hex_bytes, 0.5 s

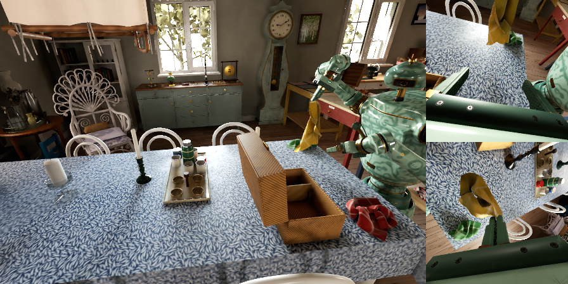R 540 293 1079, -46 89 -4, -88 -47 -9, 2. L 580 460 817, -8 57 81, 100 1 10, 110. Base. Camera 683, -1 44 90, 100 3 0

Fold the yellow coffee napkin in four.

800800800800800800F57800800800800800800000800800800
